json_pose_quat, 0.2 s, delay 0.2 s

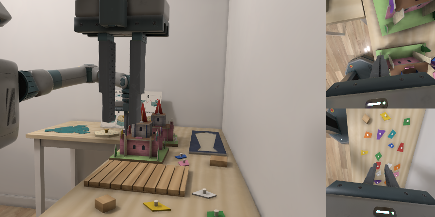R 561 -457 289, 0 0 -100, 96 -27 0, 30. L 506 387 74, 0 0 -100, 98 -21 0, 2. Base. Camera 600 -832 340, 6 99 -11, 100 -6 3
{"right": {"position": [0.561, -0.457, 0.289], "rotation": [0.001, 0.797, 0.604, -0.001], "gripper": 0.030}, "left": {"position": [0.506, 0.387, 0.074], "rotation": [0.001, -0.779, -0.627, -0.001], "gripper": 0.002}, "base": [0.000, 0.000, 0.000]}

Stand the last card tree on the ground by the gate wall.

{"left": {"position": [0.506, 0.387, 0.072], "rotation": [0.001, -0.776, -0.630, -0.001], "gripper": 0.000}, "base": [0.000, 0.000, -0.001]}
